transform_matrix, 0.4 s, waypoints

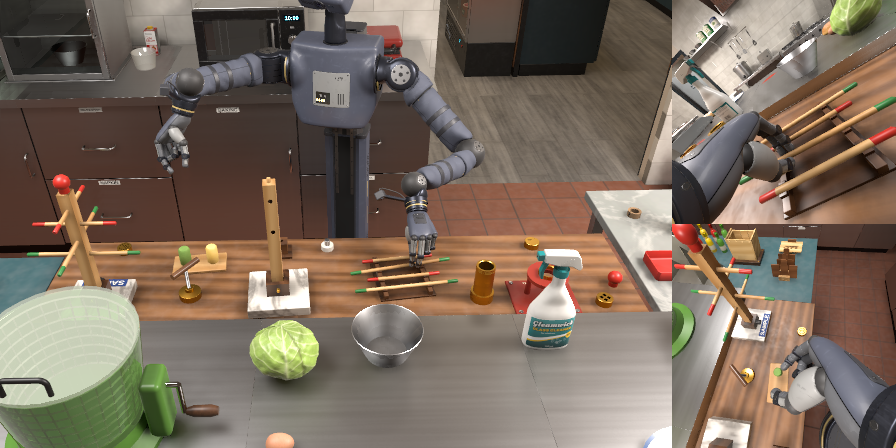R 684 -279 307, 48 42 -77, 10 -90 -43, 18, tips 15 23 124, 15 70 125, 7 43 74, -10 40 66, -21 39 59. L 616 353 39, 33 4 -94, -88 -35 -32, 6, tips 15 -34 125, 24 -56 125, 7 -56 126, -10 -41 60, -22 -41 54. Base. Camera 1991 480 1127, -79 -20 -57, -23 97 -2
right matrix: 0.872 0.097 0.479 0.684 -0.130 -0.898 0.420 -0.279 0.471 -0.429 -0.771 0.307; gripper: 0.018; thumb: 0.015 0.023 0.124; index: 0.015 0.070 0.125; middle: 0.007 0.043 0.074; ring: -0.010 0.040 0.066; little: -0.021 0.039 0.059
left matrix: 0.340 -0.881 0.330 0.616 -0.937 -0.346 0.043 0.353 0.076 -0.324 -0.943 0.039; gripper: 0.006; thumb: 0.015 -0.034 0.125; index: 0.024 -0.056 0.125; middle: 0.007 -0.056 0.126; ring: -0.010 -0.041 0.060; little: -0.022 -0.041 0.054
base: 0.000 0.000 0.000

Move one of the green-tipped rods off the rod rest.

right thumb: 0.015 0.024 0.124; index: 0.015 0.069 0.125
left matrix: 0.285 -0.823 0.492 0.686 -0.956 -0.282 0.082 0.272 0.072 -0.493 -0.867 0.141; gripper: 0.000; thumb: 0.016 -0.040 0.123; index: 0.024 -0.054 0.125; middle: 0.007 -0.052 0.124; ring: -0.010 -0.042 0.059; little: -0.021 -0.040 0.054
